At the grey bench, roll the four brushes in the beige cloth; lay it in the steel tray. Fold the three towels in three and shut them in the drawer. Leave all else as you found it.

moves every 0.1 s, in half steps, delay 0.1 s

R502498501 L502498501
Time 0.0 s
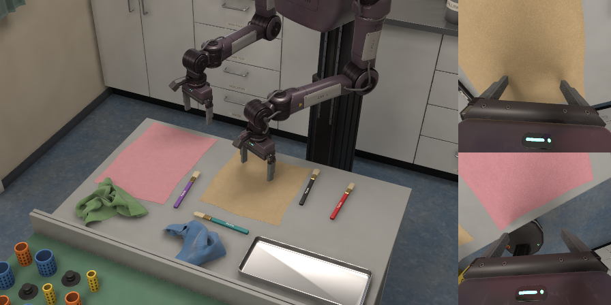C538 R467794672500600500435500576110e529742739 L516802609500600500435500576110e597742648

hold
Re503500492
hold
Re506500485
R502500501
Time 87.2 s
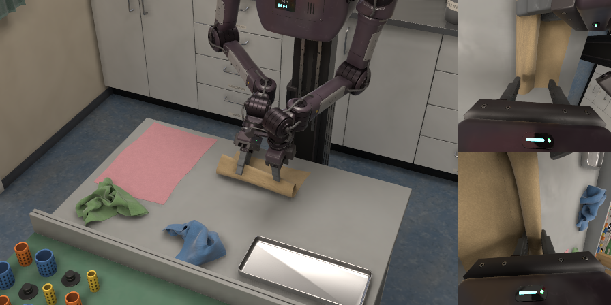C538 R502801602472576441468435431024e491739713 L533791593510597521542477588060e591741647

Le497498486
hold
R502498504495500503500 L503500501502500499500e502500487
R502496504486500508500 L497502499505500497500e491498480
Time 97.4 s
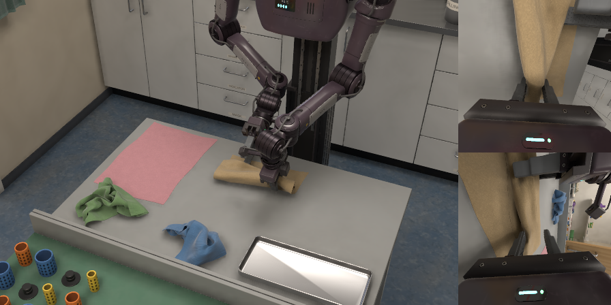C538 R506794611462547420480412458038e491736722 L531803594515594531539466585031e585740641

hold
hold
hold
hold
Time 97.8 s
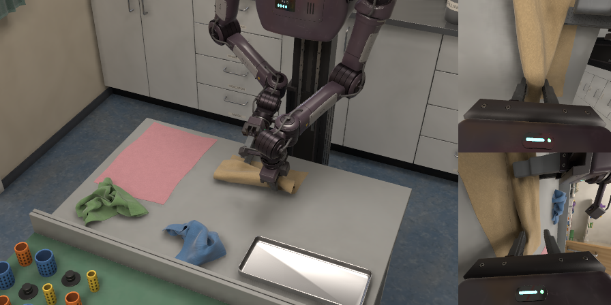C538 R506794611462547420480412458038e491736722 L531803594515594531539466585031e585740641

hold
hold
hold
hold
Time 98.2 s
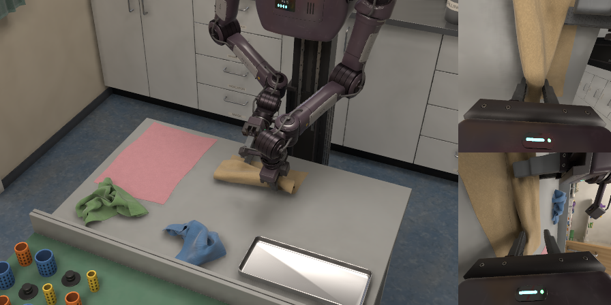C538 R506794611462547420480412458038e491736722 L531803594515594531539466585031e585740641

hold
hold
hold
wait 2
R503492501513500495509
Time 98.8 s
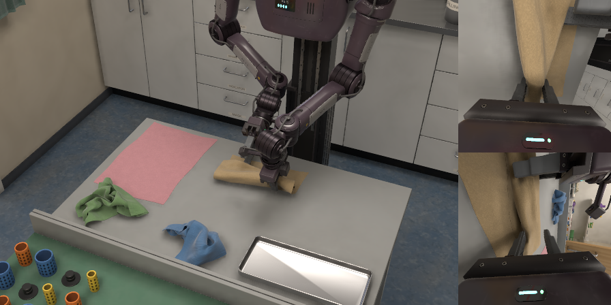C538 R506794611462547420480412458038e491736722 L531803594515594531539466585031e585740641

R504484503528500489516
R504482503531500485500
R504484503531500485524
R503488501531500485500
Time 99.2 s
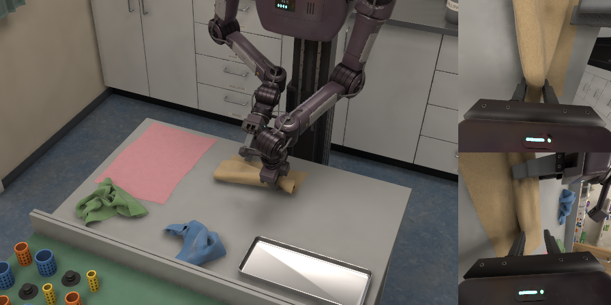C538 R506792611466561429474421444038e491736723 L531803594515594531539466585031e585740641

R500492500531500485518
R501494497532500487500
R499496494532500487508
R497498490531500485500
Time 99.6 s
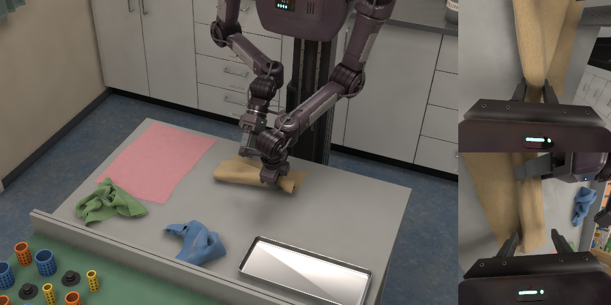C538 R506790611474580446467440428069e493738719 L530803594515594531539466585031e585740641

R494498489531500485507
R493498488531500485500
R494496485531500485507
R495498487531500485500
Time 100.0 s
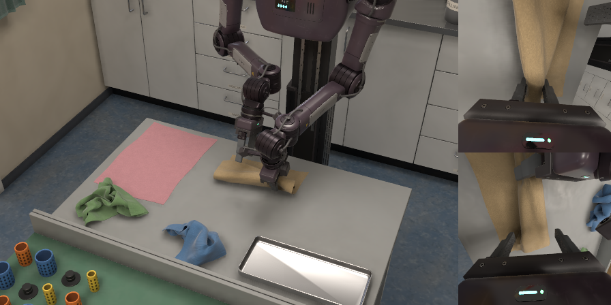C538 R505790608484593466461462416084e495741707 L531803593515594531539466585031e585740641

R496500489531502485503
R495502491531502485500
R495502491531500485503
R498506492531500485500
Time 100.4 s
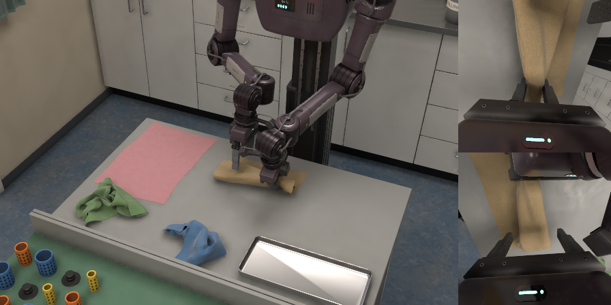C538 R504790605494599488458487410094e490741691 L530803593515594531540466585031e585740641

R498510492531500485503
R497512490531500485500
R495512491527500487500
R498506496517500493500
